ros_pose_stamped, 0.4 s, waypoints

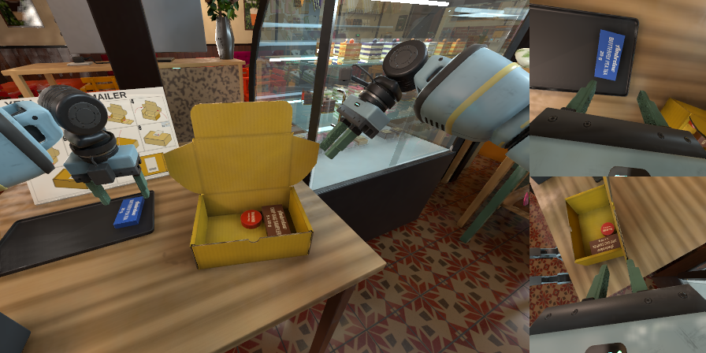R 661 -193 192, -1 60 -80, 100 1 0, 32. L 644 285 100, 13 3 -99, 20 -98 0, 73. Base. Camera 244 -8 406, 82 -7 -56, -9 -100 0
right_pose: {position: {x: 0.6608, y: -0.1932, z: 0.1918}, orientation: {x: -0.669, y: -0.673, z: -0.221, w: 0.224}}
right_gripper: {position: 0.0323}
left_pose: {position: {x: 0.6437, y: 0.2848, z: 0.0999}, orientation: {x: -0.993, y: -0.100, z: -0.068, w: 0.007}}
left_gripper: {position: 0.0732}
base: {forward: 0.0000, left: 0.0000, turn_left: 0.000}

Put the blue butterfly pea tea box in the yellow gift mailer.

right_pose: {position: {x: 0.6616, y: -0.1941, z: 0.1920}, orientation: {x: -0.669, y: -0.673, z: -0.221, w: 0.224}}
left_pose: {position: {x: 0.6664, y: 0.3149, z: 0.0899}, orientation: {x: -0.992, y: -0.107, z: -0.066, w: 0.008}}
base: {forward: 0.0000, left: 0.0005, turn_left: 0.000}
